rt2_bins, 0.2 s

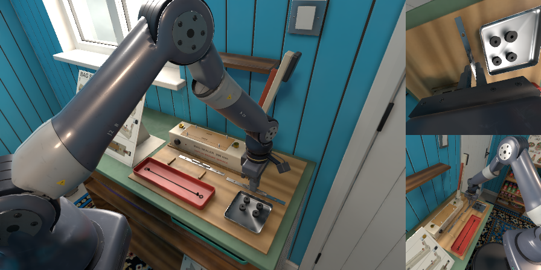R 328 -436 35, 0 0 -100, -84 54 0, 13. Base. Camera -168 -311 600, 81 4 -59, 1 -100 -6

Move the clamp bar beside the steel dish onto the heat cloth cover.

0 129 128 123 128 128 128 225 128 128 128
